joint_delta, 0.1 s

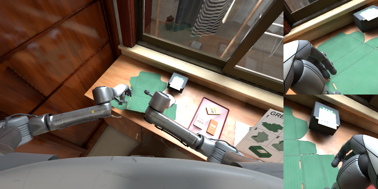R joints 13 17 -55 109 -11 -107 105, 474 -111 118, 0 13 -99, 65 -75 -10, 29, tips 14 18 122, 17 80 124, 6 47 81, -11 43 72. L joints 23 44 -65 112 7 -48 66, 522 106 124, 0 -22 -98, -94 33 -7, 34, tips 14 -25 134, 25 -75 136, 6 -76 135, -11 -76 131. Torso joints 932. Base. Head 2 58. Camera 123 3 816, 53 2 -85, 4 -100 0

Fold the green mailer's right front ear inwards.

R500500500500500500500498t500503502i501496498m500500499r500501499 L482492510500491509515496t500499500i500502500m500503500r500502500 B500500500
